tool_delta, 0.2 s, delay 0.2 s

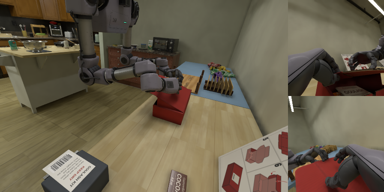R 158 256 678, 11 55 83, 97 -24 3, 57, tips 21 12 124, 24 83 126, 5 84 125, -14 85 122, -36 85 110. L 215 264 775, -4 48 -87, -60 69 41, 0, tips 10 -35 124, 20 -46 121, 5 -54 122, -12 -60 122, -30 -54 109. Base. Camera 1241, 3 44 90, 100 -7 0

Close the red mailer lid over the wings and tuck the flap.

R504500502503503506514t488491500i500505500m500505500r500504500l499503500 L500500499499500498499t515465483i499506497m500509495r500508496l500500500 B500500500
